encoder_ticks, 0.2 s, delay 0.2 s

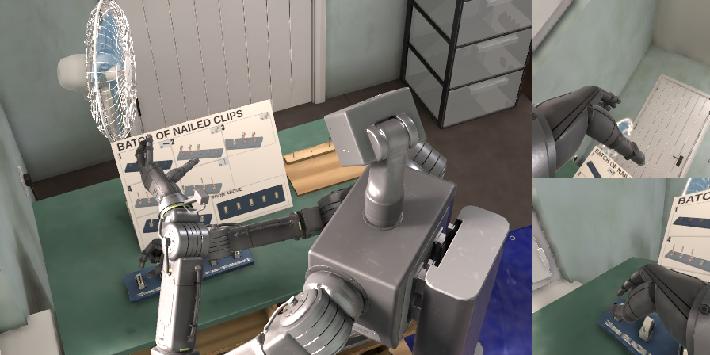R joints 30 8 -51 77 -14 -37 101, 610 61 93, 37 65 -66, 92 -35 16, 9, tips 13 24 105, 13 54 105, 5 37 62, -8 34 55, -18 33 50. L joints 40 32 -25 135 29 -46 100, 483 38 525, 28 -96 -5, -89 -24 -38, 81, tips 13 10 103, 18 -89 104, 3 -89 105, -11 -90 102, -24 -88 86. Torso joints 760. Base. Camera -256 835 1550, 38 -58 -72, -86 -51 -4
2391,2139,1468,2928,1894,1628,3198,9,13,24,105,13,54,105,5,37,62,-8,34,55,-18,33,50,2504,2415,1765,3589,2373,1519,3183,81,13,10,103,18,-89,104,3,-89,105,-11,-90,102,-24,-88,86,760,0,0,2048

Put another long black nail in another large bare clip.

2263,2285,1522,3177,1864,1506,3248,9,13,23,105,13,54,105,5,37,62,-8,34,54,-18,33,50,2505,2415,1765,3589,2374,1519,3183,81,13,10,103,18,-89,104,3,-89,105,-11,-90,102,-24,-88,86,760,0,0,2048
